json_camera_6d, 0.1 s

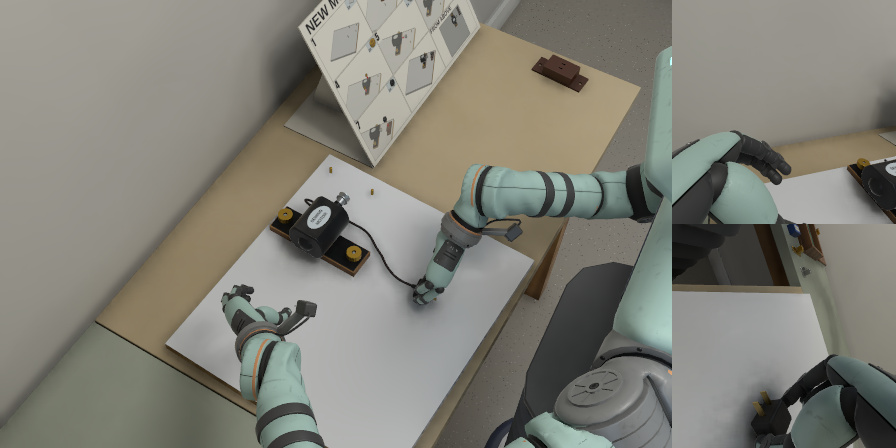R 139 103 1525, -34 41 85, -41 75 -52, 16, tips 13 20 104, 12 59 105, 5 38 53. L -100 113 1371, 34 -11 93, 88 39 -28, 50, tips 13 -8 104, 18 -70 105, 4 -71 105. Base. Camera 1336, 0 -58 -82
{"right": {"position": [0.139, 0.103, 1.525], "rotation": [0.849, 0.522, 0.085, -0.408, 0.747, -0.525], "gripper": 0.016, "thumb": [0.013, 0.020, 0.104], "index": [0.012, 0.059, 0.105], "middle": [0.005, 0.038, 0.053]}, "left": {"position": [-0.100, 0.113, 1.371], "rotation": [0.339, -0.913, -0.228, 0.876, 0.395, -0.278], "gripper": 0.050, "thumb": [0.013, -0.008, 0.104], "index": [0.018, -0.070, 0.105], "middle": [0.004, -0.071, 0.105]}, "base": [0.000, 0.000, 0.000]}

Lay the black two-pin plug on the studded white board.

{"right": {"position": [0.139, 0.103, 1.525], "rotation": [0.849, 0.522, 0.085, -0.407, 0.747, -0.525], "gripper": 0.018, "thumb": [0.013, 0.018, 0.104], "index": [0.012, 0.061, 0.105], "middle": [0.005, 0.038, 0.053]}, "left": {"position": [-0.100, 0.113, 1.371], "rotation": [0.339, -0.913, -0.227, 0.876, 0.395, -0.278], "gripper": 0.051, "thumb": [0.013, -0.008, 0.104], "index": [0.018, -0.071, 0.105], "middle": [0.004, -0.071, 0.105]}, "base": [0.000, 0.000, 0.000]}
